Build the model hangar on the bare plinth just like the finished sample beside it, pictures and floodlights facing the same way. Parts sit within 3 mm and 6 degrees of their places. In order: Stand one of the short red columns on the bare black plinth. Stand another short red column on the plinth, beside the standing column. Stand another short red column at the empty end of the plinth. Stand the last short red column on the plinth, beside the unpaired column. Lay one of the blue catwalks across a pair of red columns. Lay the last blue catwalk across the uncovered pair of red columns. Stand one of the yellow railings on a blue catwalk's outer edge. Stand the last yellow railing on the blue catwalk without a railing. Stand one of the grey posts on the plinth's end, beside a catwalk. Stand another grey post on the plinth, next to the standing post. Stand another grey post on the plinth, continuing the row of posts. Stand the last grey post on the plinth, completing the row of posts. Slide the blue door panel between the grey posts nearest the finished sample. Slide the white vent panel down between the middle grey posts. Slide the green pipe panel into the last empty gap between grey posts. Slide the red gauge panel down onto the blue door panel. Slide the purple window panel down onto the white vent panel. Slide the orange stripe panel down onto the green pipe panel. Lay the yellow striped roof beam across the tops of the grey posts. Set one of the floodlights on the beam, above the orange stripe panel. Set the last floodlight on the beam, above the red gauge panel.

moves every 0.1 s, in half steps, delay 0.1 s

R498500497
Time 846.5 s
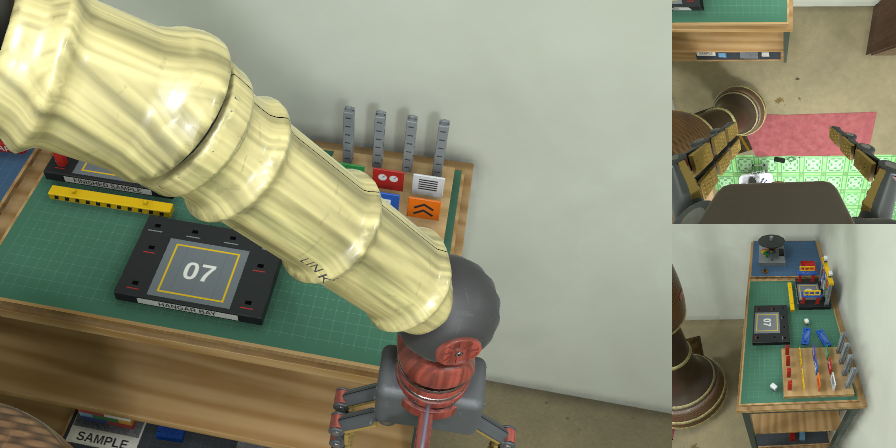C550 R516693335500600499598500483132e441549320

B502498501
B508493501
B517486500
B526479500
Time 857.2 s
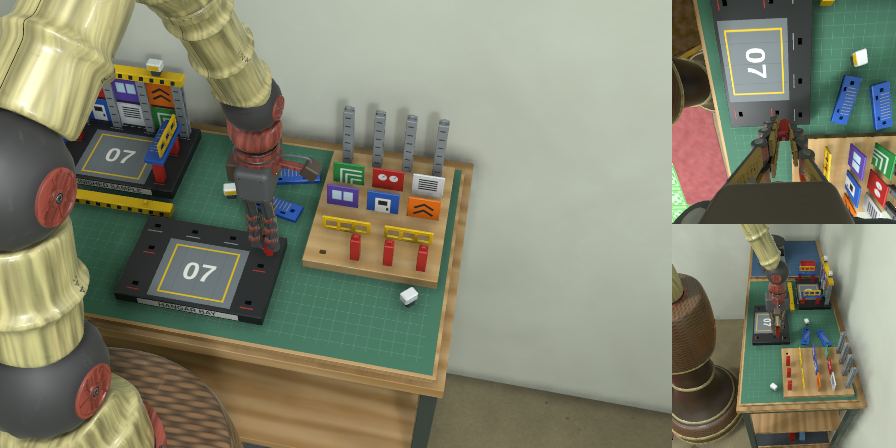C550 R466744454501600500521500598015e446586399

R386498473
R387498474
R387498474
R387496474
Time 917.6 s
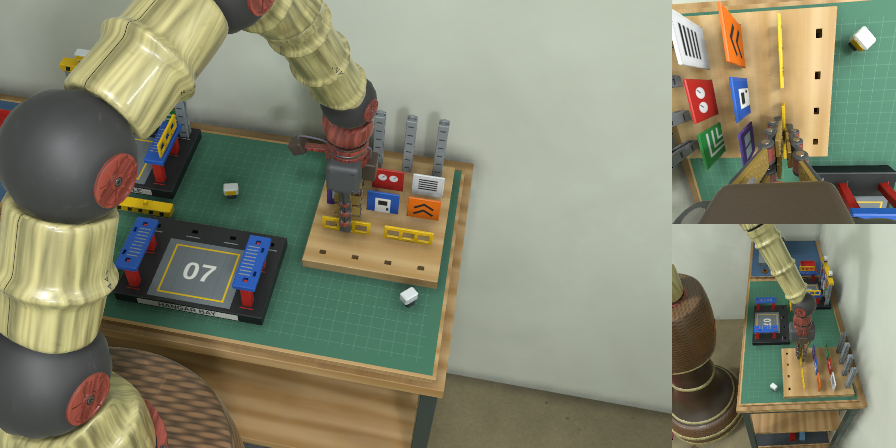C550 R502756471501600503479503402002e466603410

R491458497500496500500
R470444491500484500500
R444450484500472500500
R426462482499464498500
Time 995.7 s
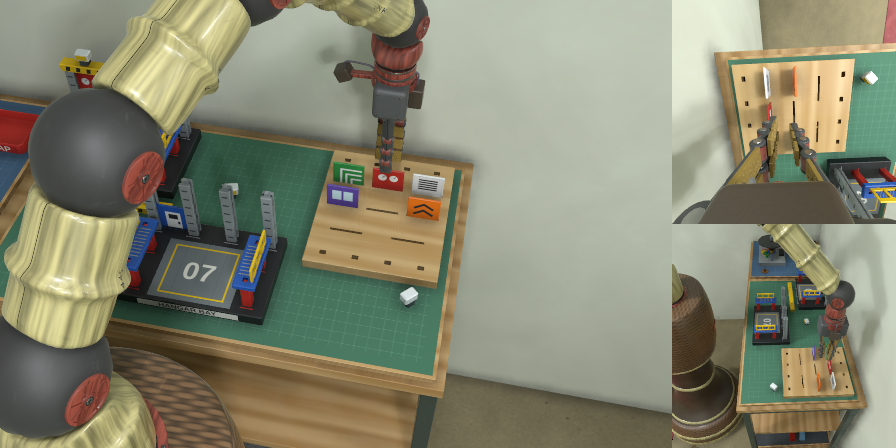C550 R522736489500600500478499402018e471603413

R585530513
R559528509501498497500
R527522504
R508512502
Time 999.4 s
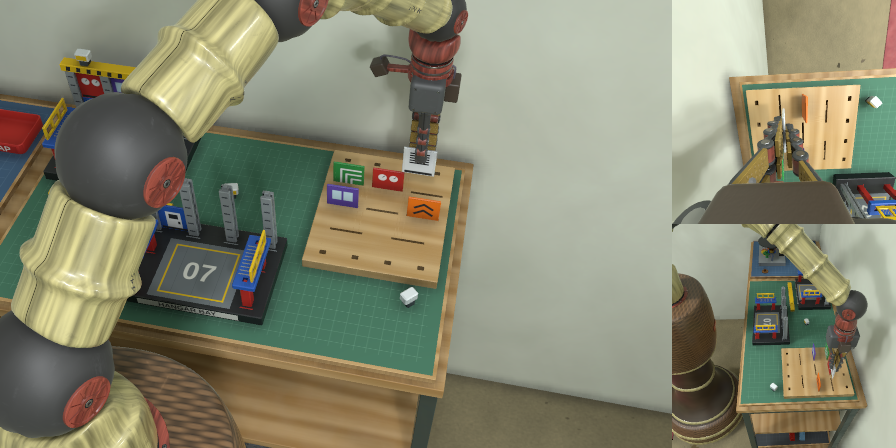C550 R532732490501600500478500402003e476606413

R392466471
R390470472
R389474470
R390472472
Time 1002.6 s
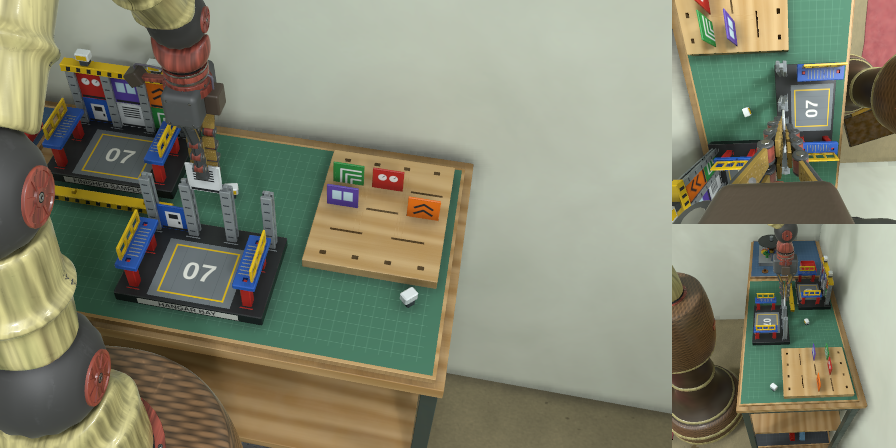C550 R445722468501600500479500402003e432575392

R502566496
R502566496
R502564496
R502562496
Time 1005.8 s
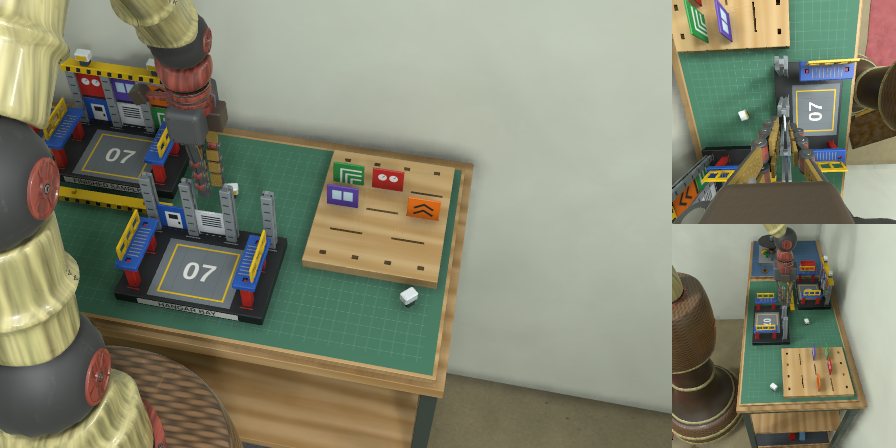C550 R445727468501600500479501402015e432578396

R533446514
R560460530498500501503
R584492543
R591526547
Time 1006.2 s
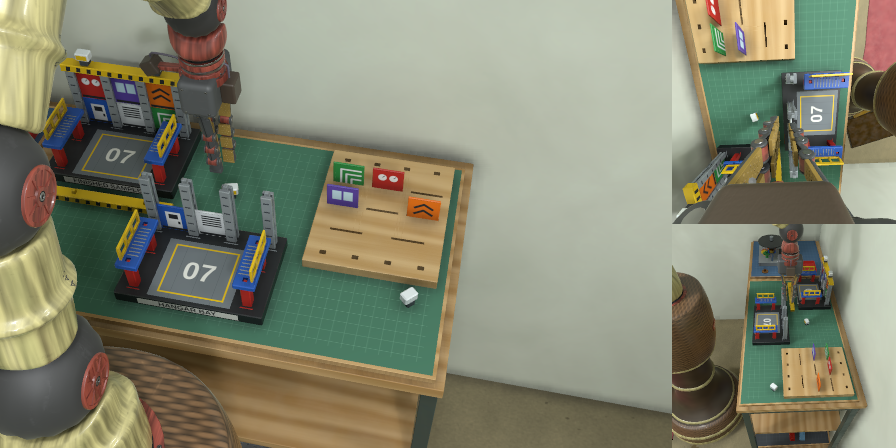C550 R453717473501600500479500402015e434575393

R594544548
R593544546
R594544544
R594544544
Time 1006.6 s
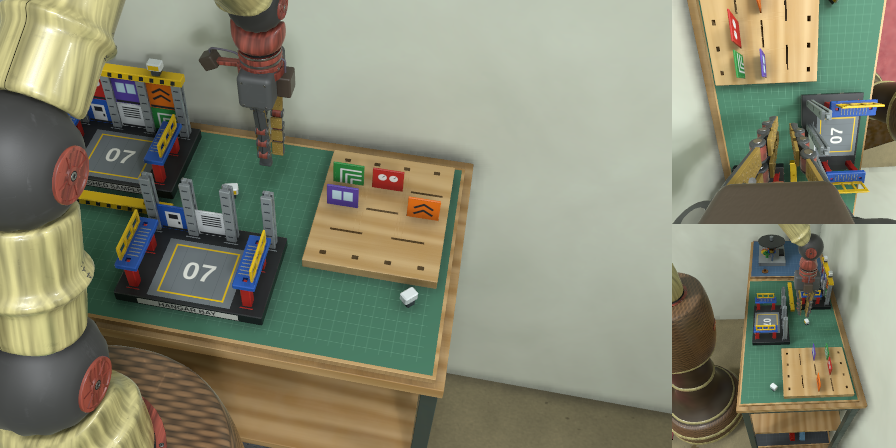C550 R472725483500600499479499402018e444583404

R593546546
R593544549
R591544547
R586544543
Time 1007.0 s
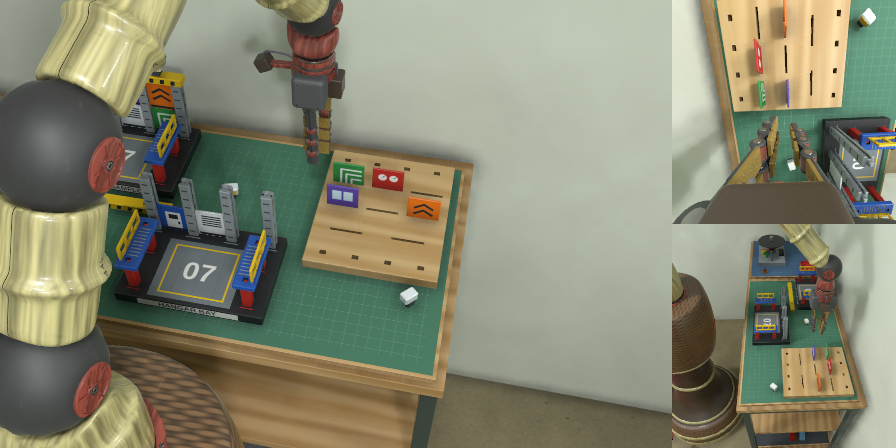C550 R491734493500600499479499402018e455595414

R565540533
R543536522
R519524511
R506516501
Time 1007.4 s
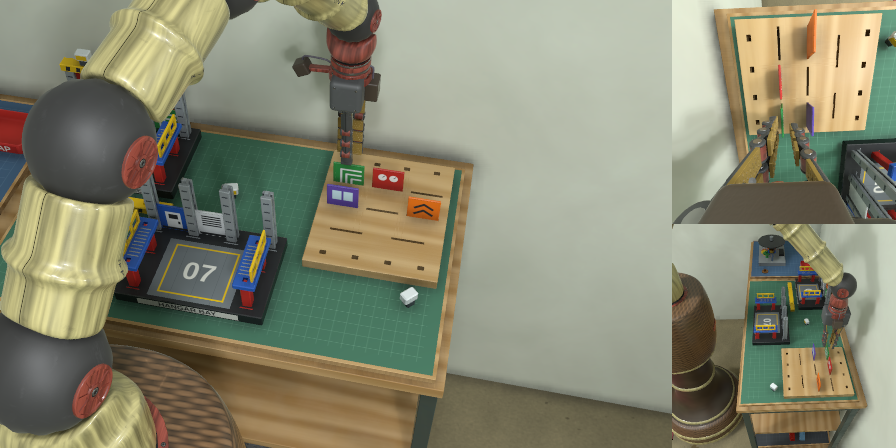C550 R504742499500600499479499402018e464606421

hold
hold
hold
hold
hold
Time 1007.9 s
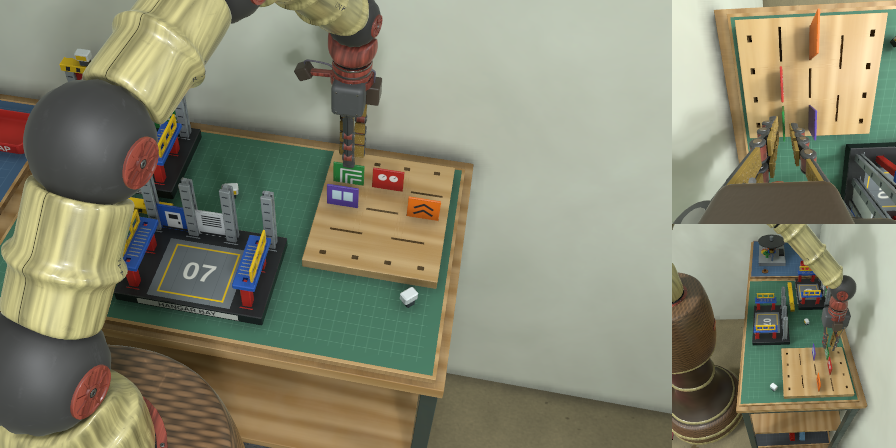C550 R504744499501600500479500402018e464608421

R496498498
R494498499
hold
hold
hold
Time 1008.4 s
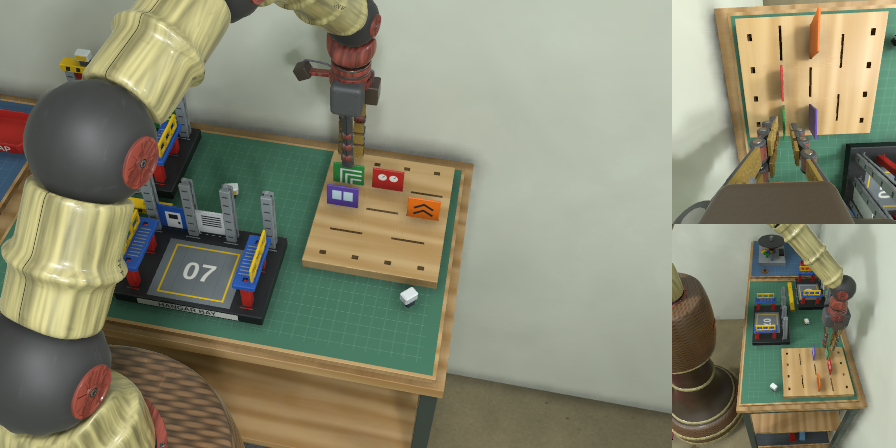C550 R503744500501600500479500402018e464608422

R498514497501500502500
R498532497
R498542497
R499538498
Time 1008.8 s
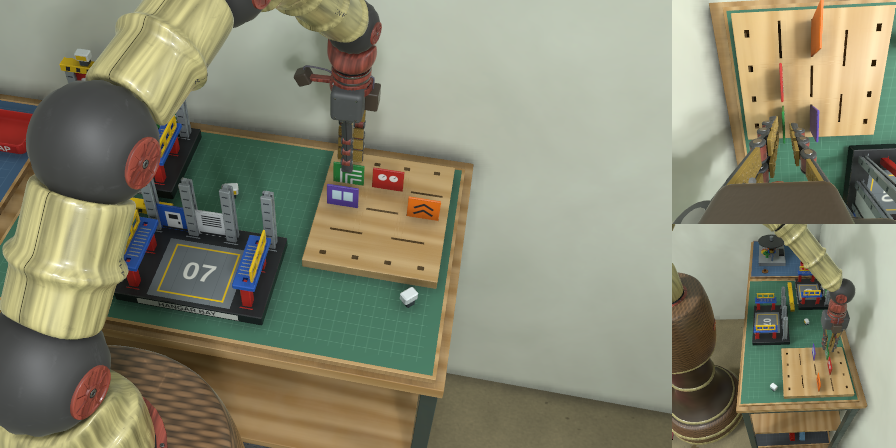C550 R503748500500600500479500402018e465610422

R499522498
hold
hold
R498496497502500499482
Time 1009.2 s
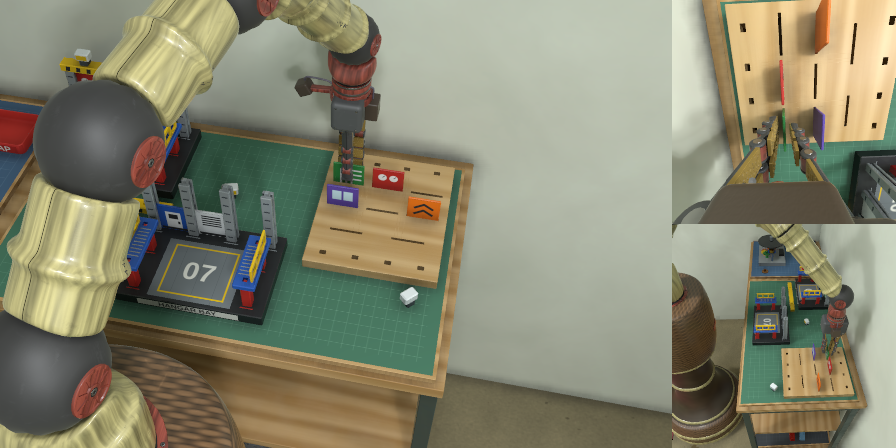C550 R503752500500600500479500402018e466613424

R498498497
hold
hold
hold
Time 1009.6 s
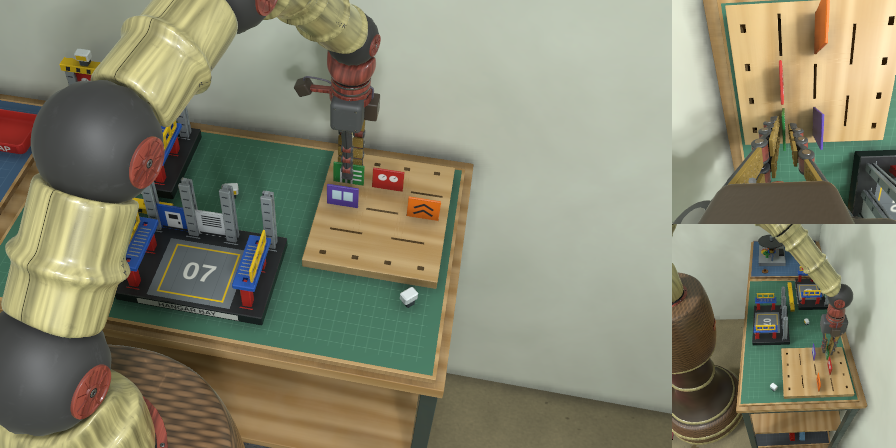C550 R503752500500600500479501402011e465612424

hold
hold
hold
hold
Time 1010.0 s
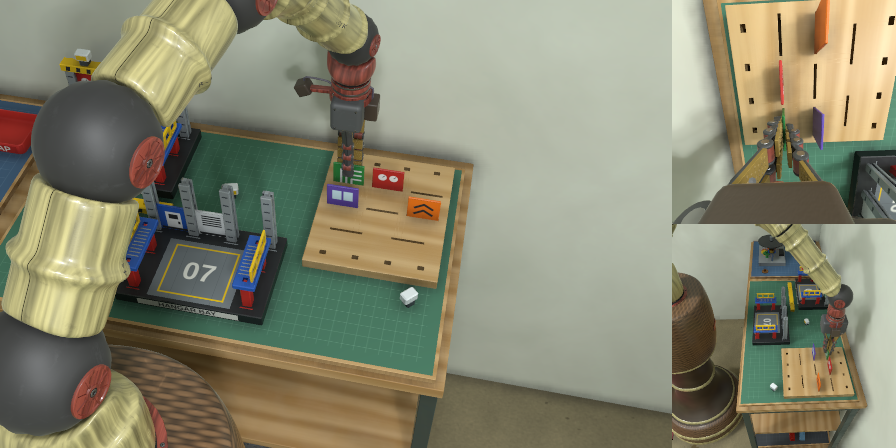C550 R503752500500600500479500402003e465612424

hold
hold
hold
R498480497
R495460496
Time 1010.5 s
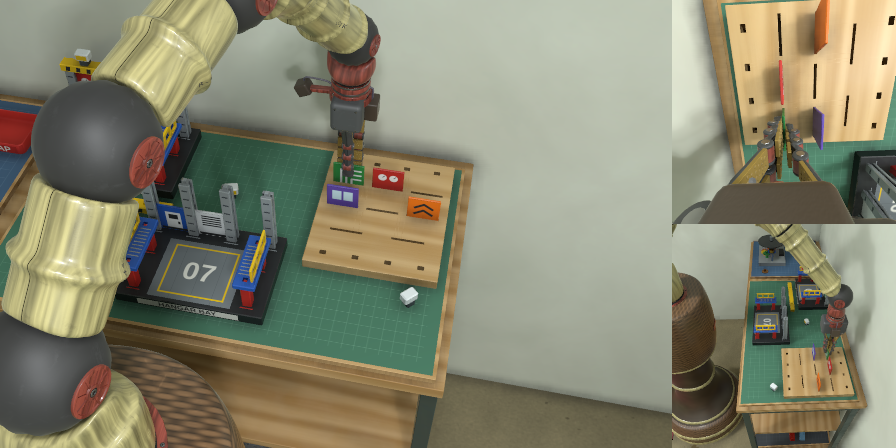C550 R503752500500600500479500402003e465612424

R484434487
R467424472
R447422456
R431430443
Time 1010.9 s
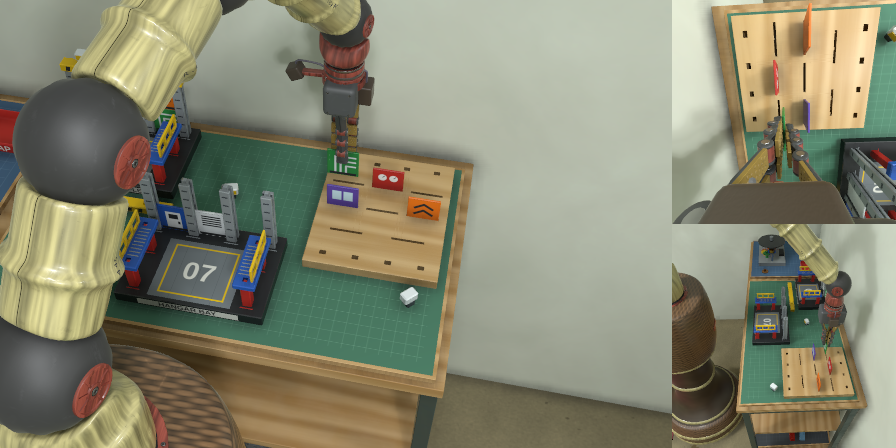C550 R499739496501600501479501402003e462604419

R422436437
R421438435
R421438435
R423436434
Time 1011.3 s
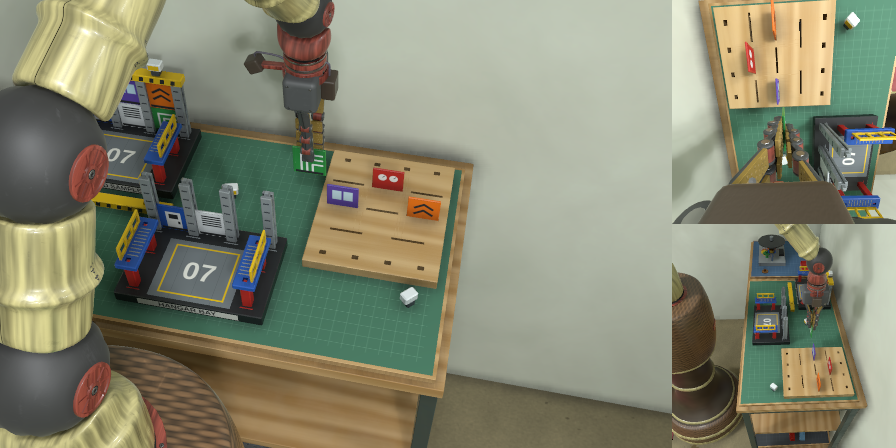C550 R484726484501600501479502402003e452588407

R423436434497500502500
R424438435
R427446440
R436460447
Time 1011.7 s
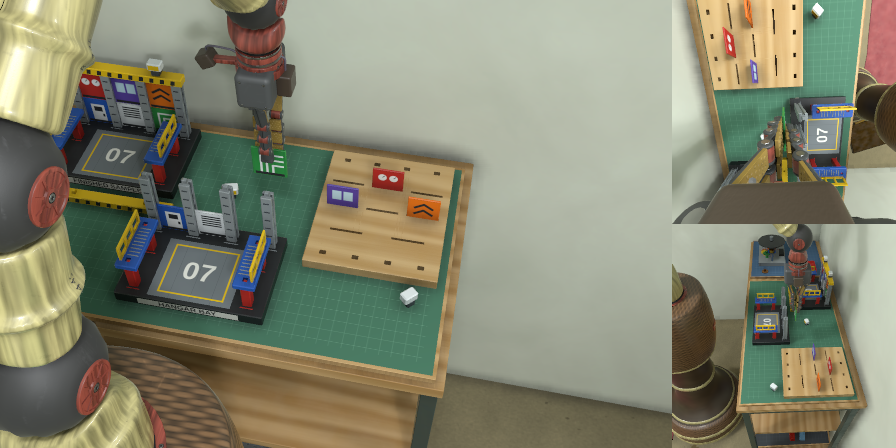C550 R469714471501600501479501402003e442576393

R457488464
R480512480
R493522493
R499516496
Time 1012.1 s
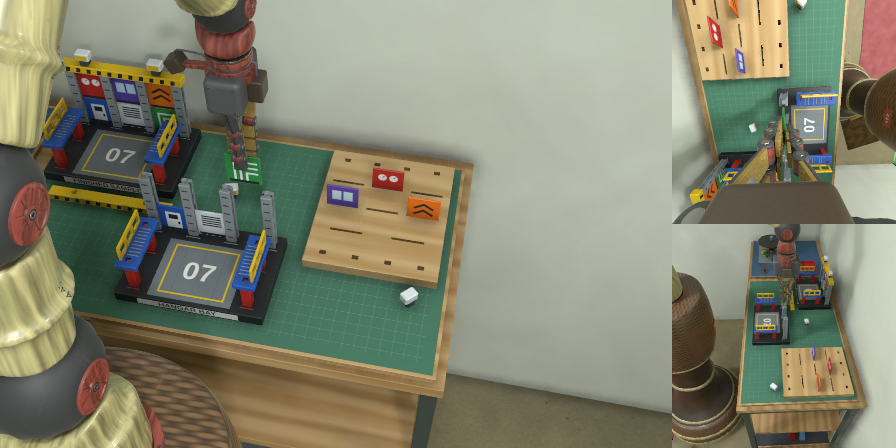C550 R461712465501600500479500402003e437572386

hold
hold
R499498496
hold
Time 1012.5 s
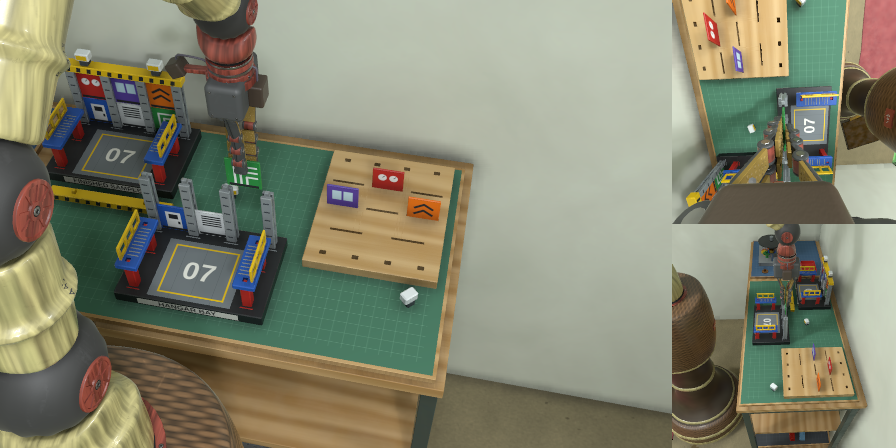C550 R461714465500600500479500402003e437572386

hold
hold
hold
R503498498
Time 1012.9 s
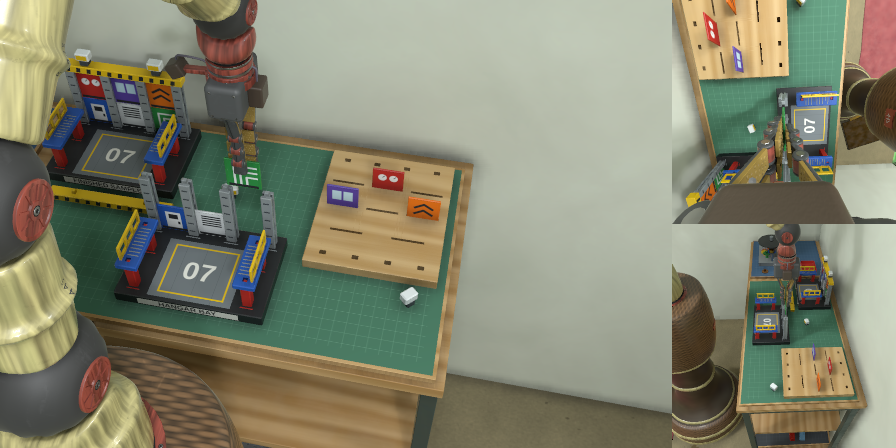C550 R461714465500600500479500402003e437572387

hold
hold
hold
R501508497
R499518496
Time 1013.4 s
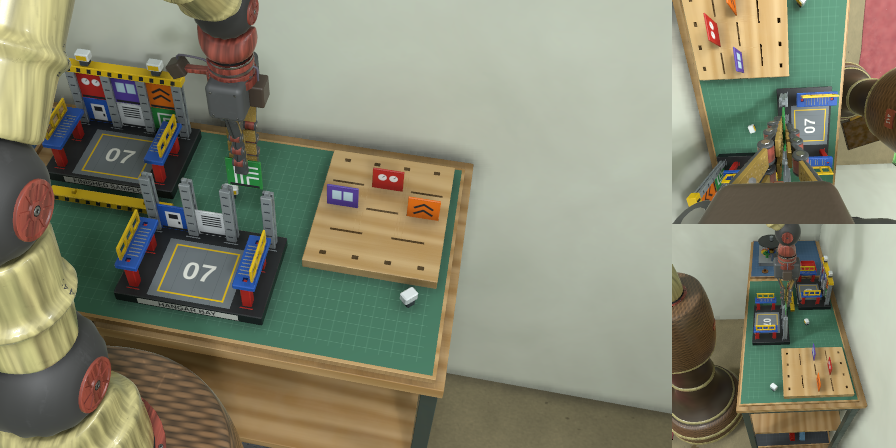C550 R461714465500600500479500402003e437573387

R499526496
R501530497
R502544496
R502560496
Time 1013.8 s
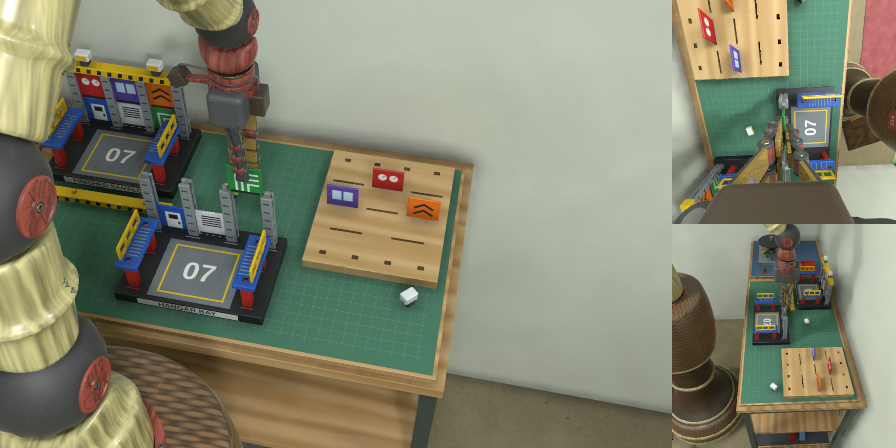C550 R461719465500600500479500402003e438574389

R501570494
R501572497
R501570497
R499570496
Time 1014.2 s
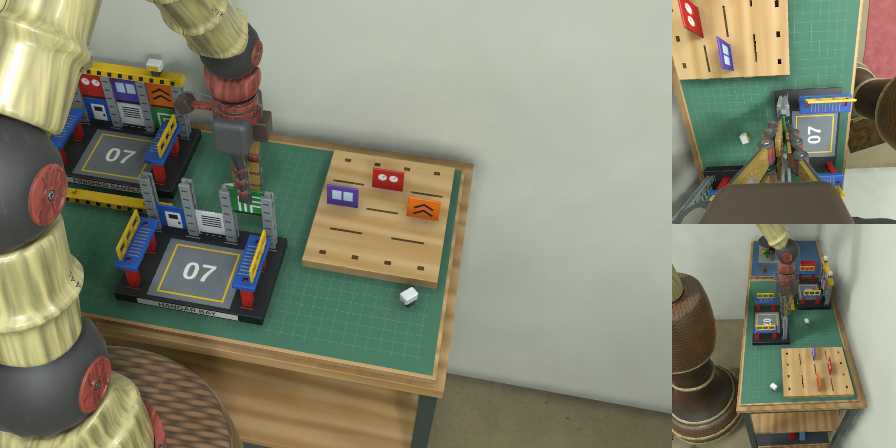C550 R461732465500600500479500402003e441581397

R501562497
R501552497
R501536497
R501524497
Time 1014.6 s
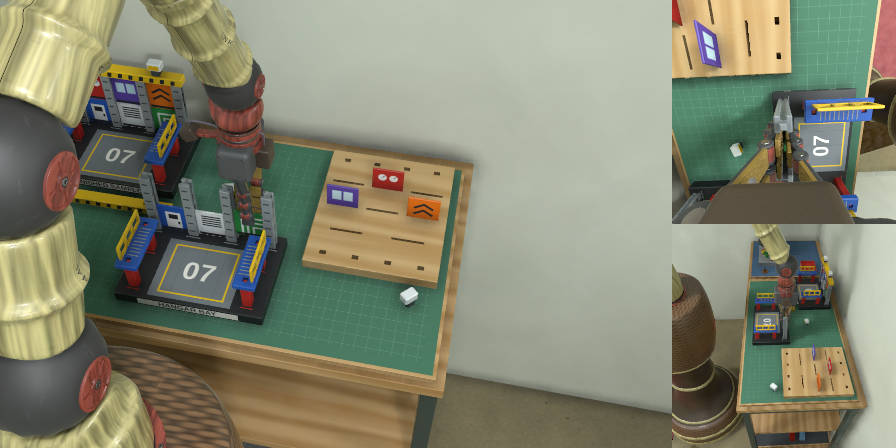C550 R461745465500600500479500402003e443588405

R499512496
hold
hold
R501498497
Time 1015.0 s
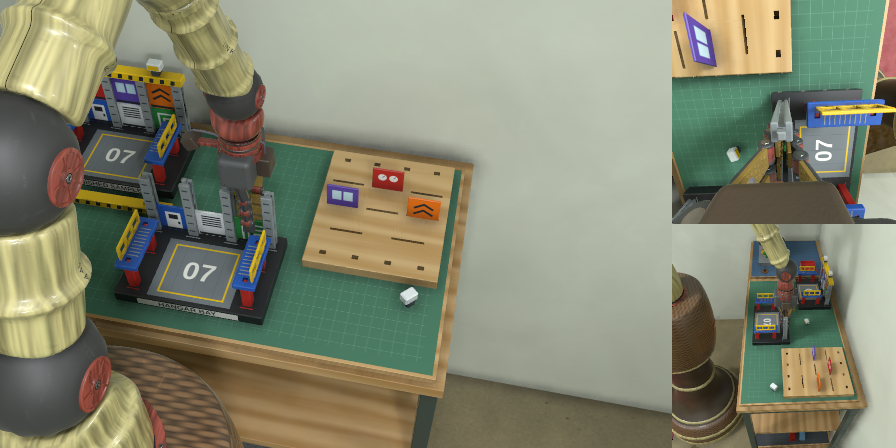C550 R461749465500600500479500402003e443590406

R499498498500500500510
R499498498500500500509
hold
hold
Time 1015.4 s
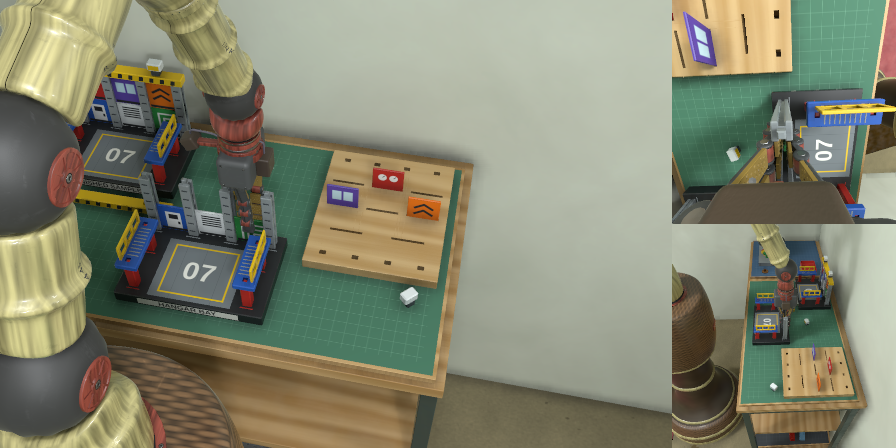C550 R461749465500600500479500402007e443590406

hold
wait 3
R501480497
R501462497
R502446499
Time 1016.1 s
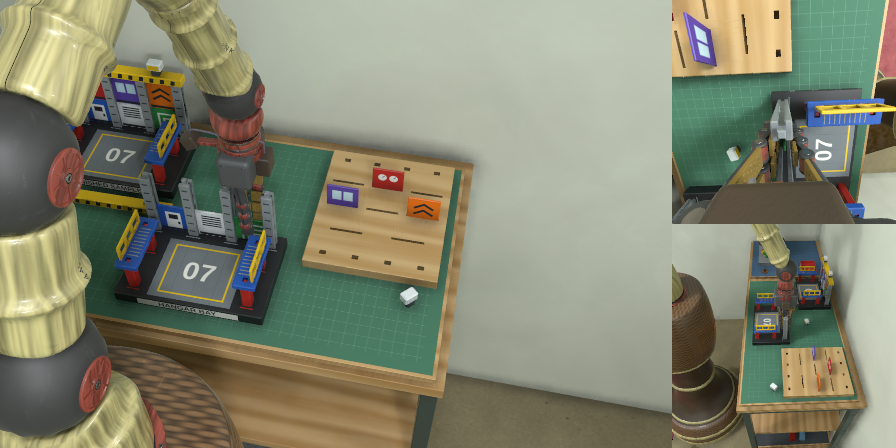C550 R461748465500600500479500402015e443589406

R499444496
R500442500
R499444498
R500444500
